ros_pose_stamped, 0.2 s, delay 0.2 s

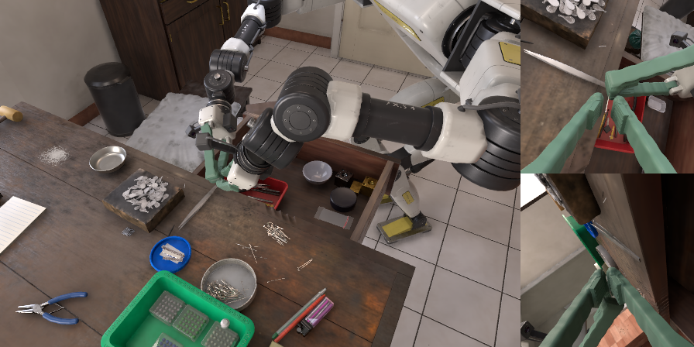R 786 299 186, 25 93 -28, -46 -14 -88, 1. L 762 328 198, 30 -52 -80, -55 -78 30, 12. Camera 798 868 762, -14 -68 -72, -97 25 -5
right_pose: {position: {x: 0.7860, y: 0.2989, z: 0.1861}, orientation: {x: -0.753, y: 0.267, z: 0.045, w: 0.599}}
right_gripper: {position: 0.0007}
left_pose: {position: {x: 0.7623, y: 0.3281, z: 0.1977}, orientation: {x: 0.917, y: -0.243, z: 0.222, w: 0.223}}
left_gripper: {position: 0.0120}

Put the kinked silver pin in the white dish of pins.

right_pose: {position: {x: 0.7859, y: 0.2988, z: 0.1861}, orientation: {x: -0.753, y: 0.267, z: 0.045, w: 0.599}}
right_gripper: {position: 0.0000}
left_pose: {position: {x: 0.7619, y: 0.3266, z: 0.1961}, orientation: {x: 0.898, y: -0.287, z: 0.257, w: 0.214}}
